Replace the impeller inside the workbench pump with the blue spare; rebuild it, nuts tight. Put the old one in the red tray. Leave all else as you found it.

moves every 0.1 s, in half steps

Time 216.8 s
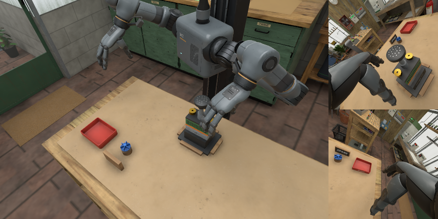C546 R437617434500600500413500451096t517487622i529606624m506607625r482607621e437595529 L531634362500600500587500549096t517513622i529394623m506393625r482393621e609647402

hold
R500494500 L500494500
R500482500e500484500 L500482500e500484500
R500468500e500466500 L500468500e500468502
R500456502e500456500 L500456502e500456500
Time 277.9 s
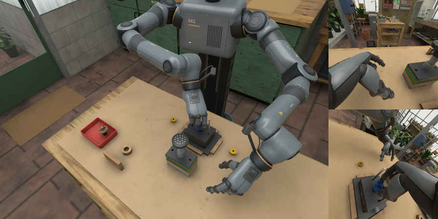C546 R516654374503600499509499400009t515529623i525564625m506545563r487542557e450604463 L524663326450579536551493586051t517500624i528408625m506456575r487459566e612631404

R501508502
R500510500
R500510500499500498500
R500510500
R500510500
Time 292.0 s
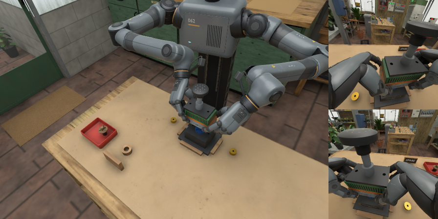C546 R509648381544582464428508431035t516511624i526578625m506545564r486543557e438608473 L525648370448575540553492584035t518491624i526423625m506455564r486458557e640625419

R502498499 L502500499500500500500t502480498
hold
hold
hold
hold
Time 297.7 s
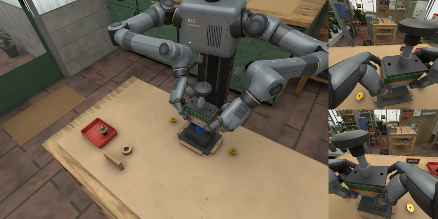C546 R510645380549578462430509429035t517511624i526578625m506545564r486543557e437608475 L526645369451579537551492585035t517490624i526422625m506455564r486458557e640622419

R508502499497500499500 L507496497497500499500
hold
R502498499 L504498499
hold
R504500500
hold
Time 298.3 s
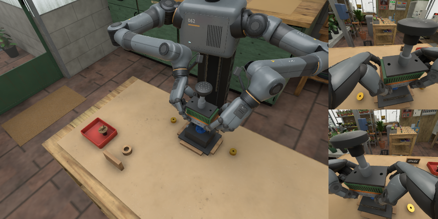C546 R510645380549578461430508429035t517511624i526579625m506545564r486543557e437608475 L526645369452580536551493585035t517490624i526422625m506455564r486458557e640622419

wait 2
L504496500
R504494499 L504490500
R504490500 L504486499
R504490500
R504494500499498498500
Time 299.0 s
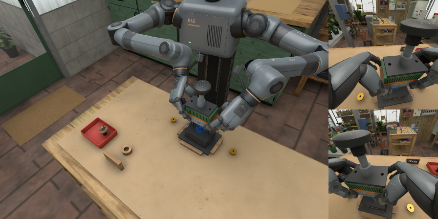C546 R510644380549578461430508429035t517511624i526579625m506545564r486543557e437608475 L526644369452580536551492585035t517490624i526422625m506455564r486458557e640621418

L504496500
R504498499500500500500 L504496500
hold
R504496500t503519497
hold
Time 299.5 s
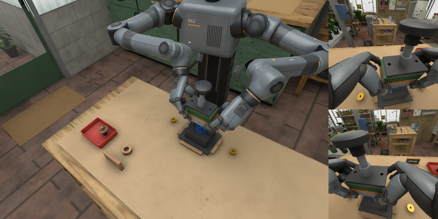C546 R510644380549578461430509429035t517511624i526579625m506545564r486543557e437608475 L526644369452580536551492585035t517490624i526422625m506455564r486458557e640621419

R504498499 L504496500499498498500
R504498499499498498500
R504498500499496498500
R504500500 L506496500498498501500
R504500499497498499500 L506496500497498499500
